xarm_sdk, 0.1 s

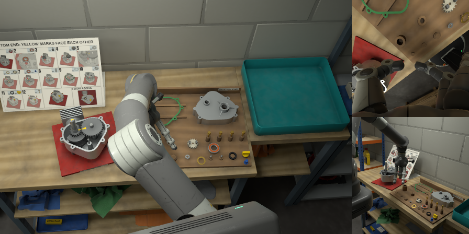R 600 141 150, 0 0 -100, -82 -58 0, 24, tips 0 -27 158, 30 124 157, 0 20 160, -30 125 157. Base. Camera -160 240 1441, 52 -15 -84, -21 -98 4
arm.set_servo_cartesian([600.2, 140.9, 149.8, 179.9, 0.0, -54.9])
arm.set_gripper_position(133)
arm.move_thumb(0.0, -26.6, 157.7)
arm.move_index(30.3, 124.3, 157.2)
arm.move_middle(0.0, 20.5, 159.5)
arm.move_ring(-30.3, 124.6, 157.1)
base.move(0.0, 0.0, 0.0)

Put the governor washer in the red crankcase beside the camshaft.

arm.set_servo_cartesian([593.6, 123.9, 148.3, 179.9, 0.0, -54.4])
arm.set_gripper_position(113)
arm.move_thumb(0.0, -24.8, 157.1)
arm.move_index(30.3, 121.8, 159.7)
arm.move_middle(0.0, 18.1, 158.9)
arm.move_ring(-30.3, 123.2, 158.6)
